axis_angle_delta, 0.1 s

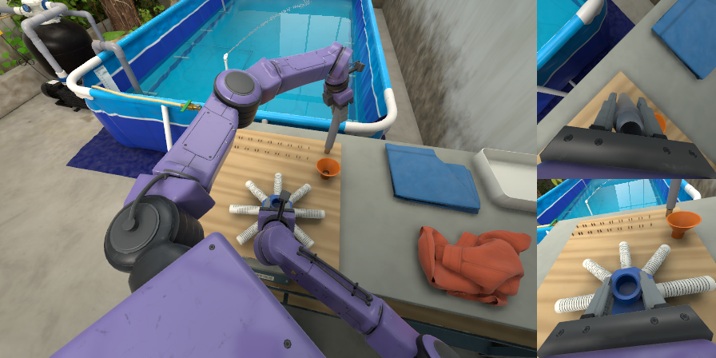R 357 292 95, 61 57 -54, 68 -73 0, 46. L 724 360 202, 32 -12 -94, -35 -94 0, 35. Base. Head 47 53. Camera 101 55 678, 41 44 -80, 73 -68 0

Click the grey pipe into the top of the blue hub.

right position: 0.0 0.0 0.0; rotation: -0.92 -0.25 -0.29 0.2; gripper: 3.5
left position: -2.7 -0.6 4.8; rotation: 0.00 0.00 -1.00 5.4; gripper: 2.5
base: 0.0 0.0 0.0
head: -0.1 -0.1
